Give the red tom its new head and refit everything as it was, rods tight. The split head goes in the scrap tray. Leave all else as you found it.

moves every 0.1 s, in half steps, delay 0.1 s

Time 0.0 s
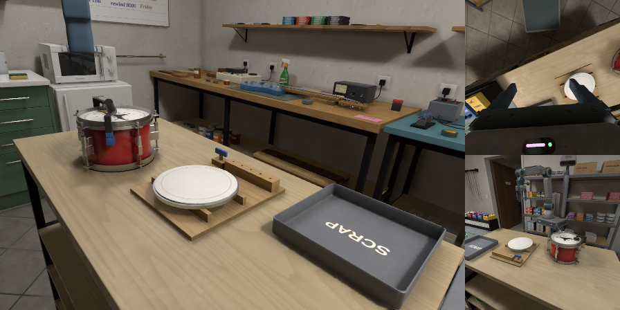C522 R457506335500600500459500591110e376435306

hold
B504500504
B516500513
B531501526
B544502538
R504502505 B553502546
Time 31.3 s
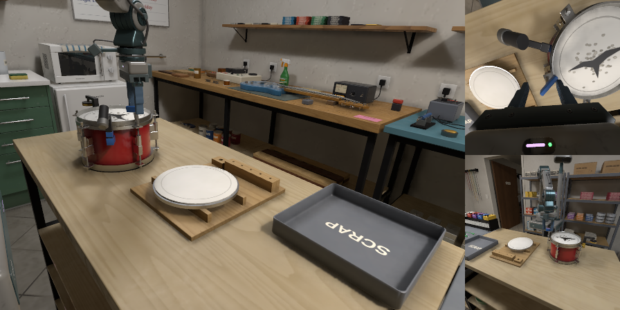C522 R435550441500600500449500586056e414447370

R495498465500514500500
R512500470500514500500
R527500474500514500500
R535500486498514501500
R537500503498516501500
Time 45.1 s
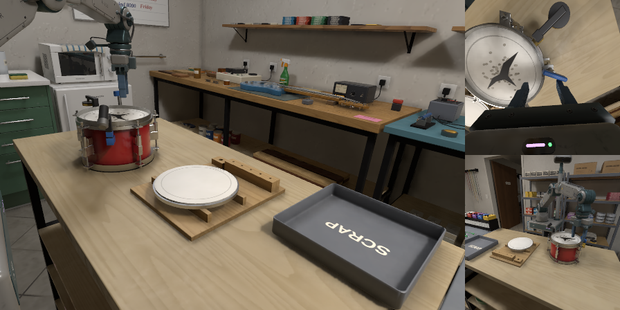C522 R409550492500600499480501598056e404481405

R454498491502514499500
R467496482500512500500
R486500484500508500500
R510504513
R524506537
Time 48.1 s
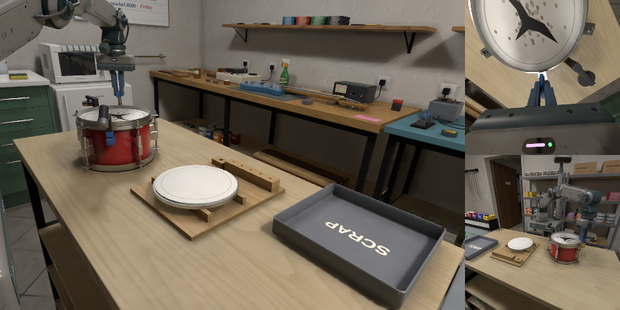C522 R404551496500600500401500484008e405487408

R501452478500506500500
R498456444500536500500
R493466410500556500500
R491484387500568500500
R492496375500576500500
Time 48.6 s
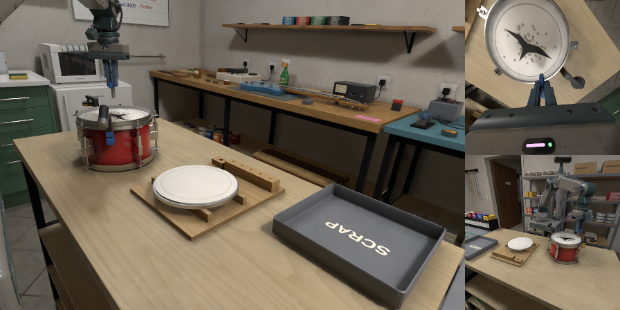C522 R404541482500600501400500508008e406471398

R491502369498582501500
R491502367499582503500
R489502373498578501500
R491500387498570501500
R492502418498552501500
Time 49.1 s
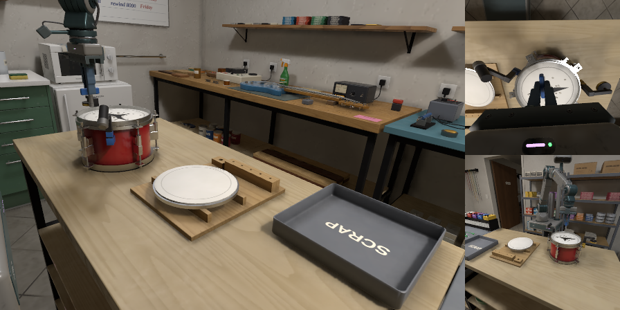C522 R401542448500600501432500573008e401446371

R495502447498534501500
R497502475
hold
hold
R501500502500500500500
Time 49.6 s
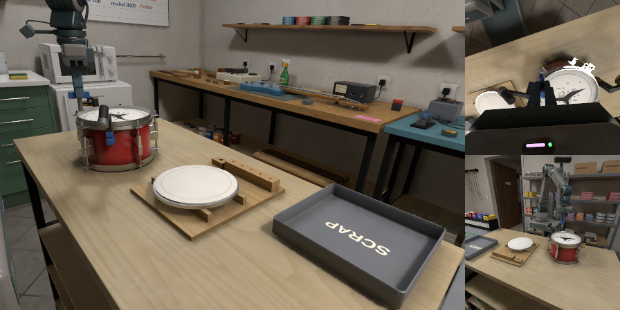C522 R401542438500600500448500586008e399441361

hold
R499504498
R498520496
R496532495
R496534497
R499530498
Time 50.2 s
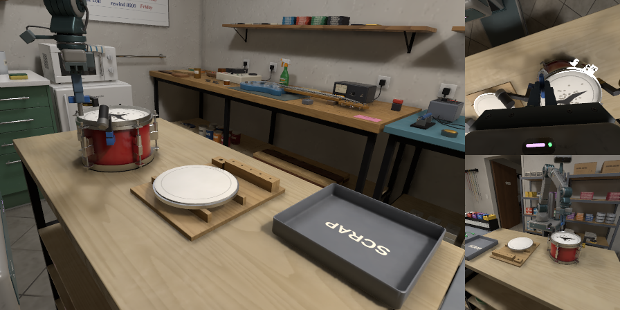C522 R400546437500600500449500586008e399442362

R500526500
R500518500
R500510500
hold
hold
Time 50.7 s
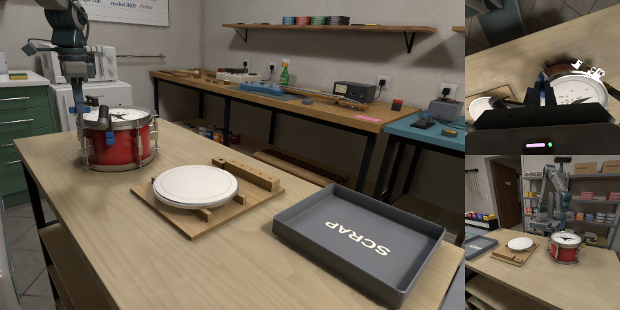C522 R400552437500600500449500586008e399443365

R500500500500474500500
R500498500500448500500
R500498500500428500500
R500498500500418500500
R500498500500422500500
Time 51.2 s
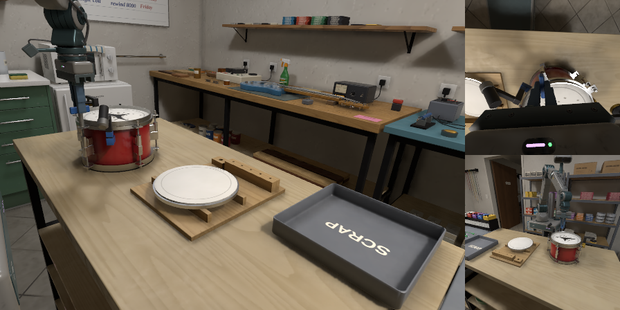C522 R400552437500600501419500558008e400443365

R500498500500436500500
R500498500500464500500
R500498500500488500500
hold
hold
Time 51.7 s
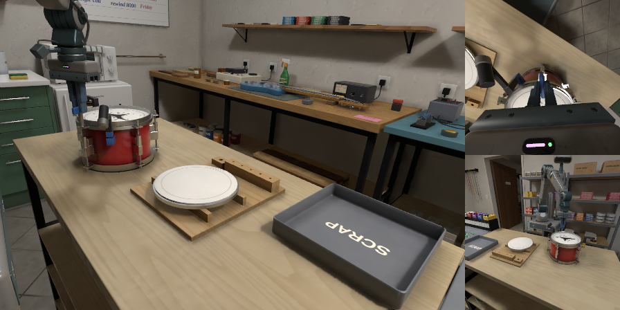C522 R400552437500600501403500524008e403443365

R500500500500500500540
R500500500500500500540
R500500500500500500537
hold
hold
hold
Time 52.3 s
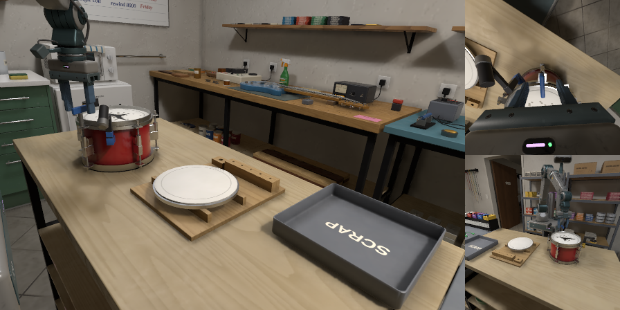C522 R400552438500600501403500524056e403443365

R494498507
R482494524
R473494532500502500500
R472498531498506501500
R473500524500510500500
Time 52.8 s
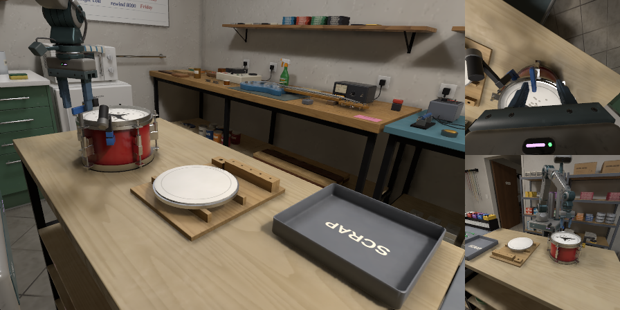C522 R396551442500600500403500525056e402445368

R469500514500512500500
R463500502500514500500
R465500488500516500500
R480498472500516500500
R497498461500514500500
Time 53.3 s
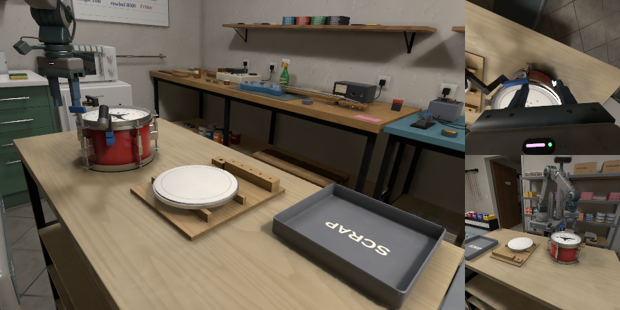C522 R387551443500600500407500537057e399446370

R511500462500514500500
R517500470500514500500
R526500481500514500500
R537500494500516500500
R544500508500516500500
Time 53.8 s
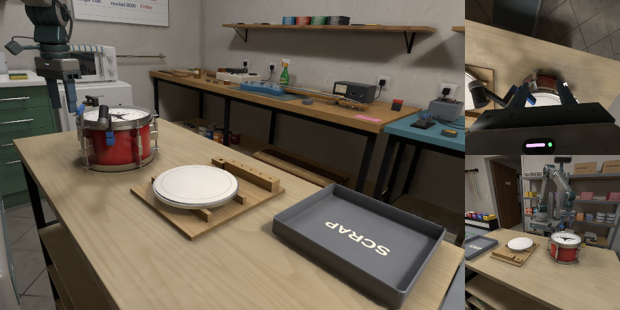C522 R392551436500600500413500549056e398442364

R538498524500514500500
R523500535500514500500
R510500544500514500500
R495500542500514500500
R484500536500514500500
